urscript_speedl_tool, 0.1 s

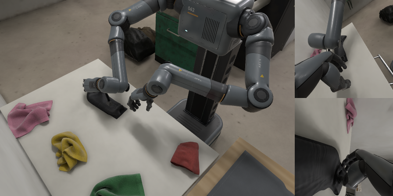R -282 799 803, -3 68 73, -100 -2 -2, 27, tips 16 25 124, 26 69 124, 6 69 125, -15 69 121. L -22 738 616, 8 100 -5, 87 -10 -48, 34, tips 17 -22 124, 26 -73 125, 6 -72 124, -15 -73 121. Base. Camera 953, 0 74 67, 100 0 0

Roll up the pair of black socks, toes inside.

speedl(in_tool([0.000, 0.000, 0.000, 0.00, 0.00, 0.00]), a=5) # right
rq_move(162) # right
set_thumb([0.000, 0.000, 0.000]) # right
set_index([0.000, 0.000, 0.000]) # right
set_middle([0.000, 0.011, 0.000]) # right
set_ring([0.000, 0.000, 0.000]) # right
speedl(in_tool([0.000, 0.000, 0.000, 0.00, 0.00, 0.00]), a=5) # left
rq_move(164) # left
set_thumb([0.000, 0.000, 0.000]) # left
set_index([0.000, 0.000, 0.000]) # left
set_middle([0.000, 0.000, 0.000]) # left
set_ring([0.000, 0.000, 0.000]) # left
set_base([0.000, 0.000, 0.00])
